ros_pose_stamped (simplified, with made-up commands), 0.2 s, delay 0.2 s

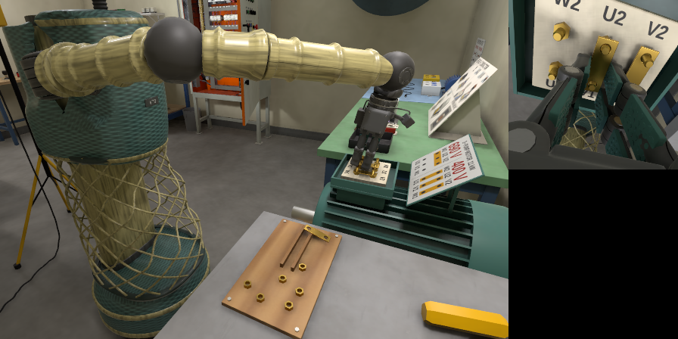R 908 30 88, -17 0 -99, -2 -100 0, 17. Base. Camera 978 -737 420, -41 79 -44, 89 45 -3
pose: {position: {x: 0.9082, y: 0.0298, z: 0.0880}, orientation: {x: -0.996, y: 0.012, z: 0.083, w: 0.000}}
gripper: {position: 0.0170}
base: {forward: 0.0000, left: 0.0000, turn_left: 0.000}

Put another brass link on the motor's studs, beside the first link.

pose: {position: {x: 0.9085, y: 0.0297, z: 0.0827}, orientation: {x: -0.996, y: 0.012, z: 0.084, w: 0.000}}
gripper: {position: 0.0320}
